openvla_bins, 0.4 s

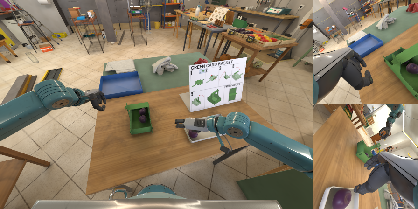R 146 118 532, -10 33 94, -96 -28 0, 68, tips 15 5 125, 21 88 125, 4 88 125. L -259 7 525, 27 60 75, 21 73 -65, 7, tips 17 -31 107, 18 -63 108, 6 -44 75. Base. Head 0 48. Camera 1389, 0 -67 -74

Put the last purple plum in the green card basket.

169 141 129 123 119 123 181 128 128 128 128 128 128 128 128 128 128 128 128 128 128 128 17 128 128 128 128 128 128 128 128 128 128 128 128 128 128
